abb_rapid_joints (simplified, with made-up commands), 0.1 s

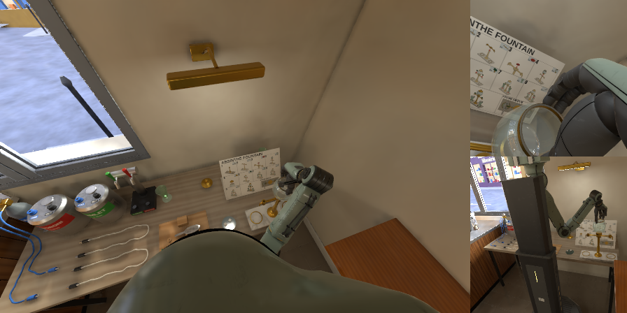R joints 61 14 124 24 -107 -27, 390 -373 394, 0 0 -100, 93 -36 0, 76, tips 19 7 148, 31 102 150, 8 103 150, -13 48 80. Torso joints 826. Base. Head -18 50. Camera 103 -24 1042, 61 -20 -77, -31 -95 0
MoveAbsJ [61.3,14.4,123.6,23.7,-106.7,-27.1], v10, fine, tool0;
g_MoveTo 76.1;
Set_thumb [19.4,7.4,148.5];
Set_index [30.5,102.5,150.0];
Set_middle [8.1,102.7,150.1];
Set_ring [-13.4,48.2,79.6];
Set_torso [826.4];
Set_base [0.0,0.0,0.0];
Set_head [-18.1,50.0];

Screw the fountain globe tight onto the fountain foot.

g_MoveTo 76.5;
Set_thumb [19.4,6.9,148.5];
Set_index [31.5,102.5,150.0];
Set_middle [8.1,103.7,150.1];
Set_ring [-13.4,48.2,79.7];
Set_base [0.1,0.0,0.0];
Set_head [-18.1,50.1];
